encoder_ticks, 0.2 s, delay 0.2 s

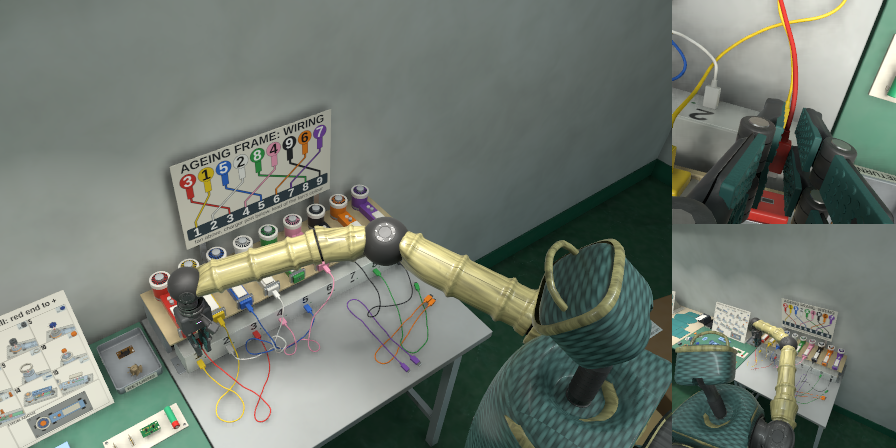R joints 98 -8 69 51 111 79 -112, 871 253 151, -1 -1 -100, 21 98 -1, 12. Torso joints 667. Camera -10 711 1464, 49 -54 -68, -73 -69 2
3161,1958,2832,2632,3306,2941,769,12,667

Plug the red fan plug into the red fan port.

3155,1955,2828,2614,3299,2938,760,0,667
